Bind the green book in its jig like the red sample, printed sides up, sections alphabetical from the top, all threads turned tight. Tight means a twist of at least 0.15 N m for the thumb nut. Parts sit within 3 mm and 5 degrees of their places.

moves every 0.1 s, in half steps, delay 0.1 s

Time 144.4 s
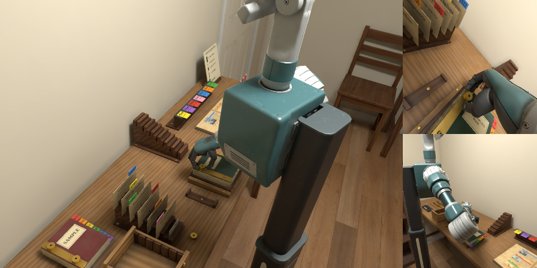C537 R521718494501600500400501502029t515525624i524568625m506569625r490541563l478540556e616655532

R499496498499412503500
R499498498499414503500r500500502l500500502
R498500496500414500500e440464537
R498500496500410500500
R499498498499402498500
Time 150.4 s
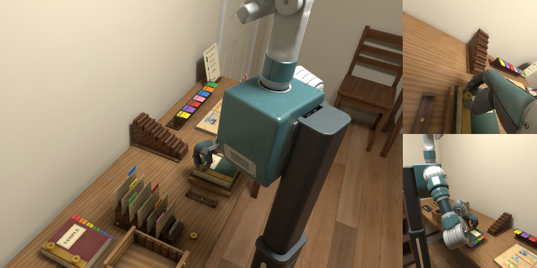C537 R520718494499600500436499576016t513531624i524560625m506563626r490543556l478542551e610677516

R501500497500482500500t501497500i500503500m500501500
R499498498500462500500i500504500m500503500
R499498498500438500500m500503499
R498498496500416500500i500503500r500500501l500500501
R500498496500394500500t501499500i500503500m500502500r500498503l500498504
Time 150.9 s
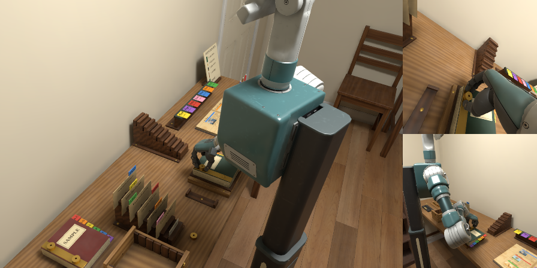C537 R520718494500600500415500553023t513528624i524564625m506567625r490543556l478542551e613672521

R501496497500384500500t501498500r500499503l500499503
R502496499500392500500i500502500r500498506l501498505
R499496498498404501500l501500503
R499498498498412501500r500500504l500501503e466436548
R497498499498414501500r500500502l500500502
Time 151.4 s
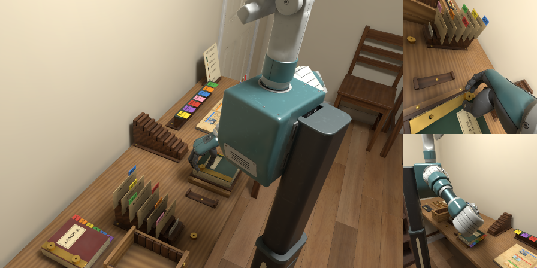C537 R521718494500600501406500467027t514526624i524568625m506568625r490540563l478540557e615650535

R498498501498414501500t501499501r500500502
R498498496498410501500
R501498497500404500500r500500501l501500501
R500500496500396500500l501500501
R500498496499386498500
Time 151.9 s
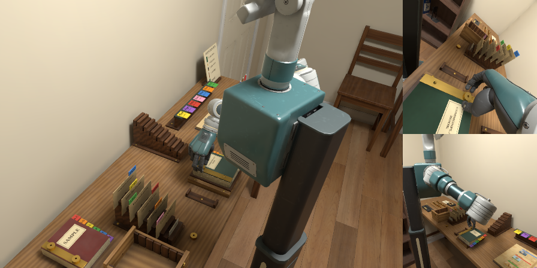C537 R520718494499600501456500410028t515525625i524568625m506568625r490541565l479540559e601642544

R500498496499378498500e387508513
R499498498499374498500
R499500498500372500500
R501500497502372499500e381500489
R501498497502372499500
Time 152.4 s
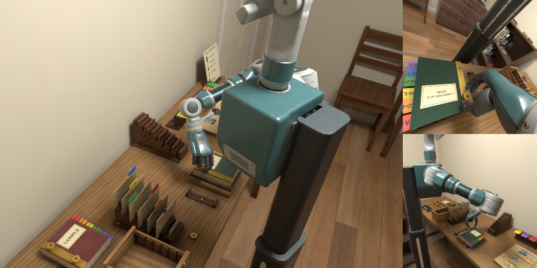C537 R520718494498600499556500417028t515525625i524568625m506568625r490541566l479540559e574645546

R500498500504372498500e384476481
R500500500504372498500
R498500501502372499500
R499500498502372499500e422480473
R499500498502374499500
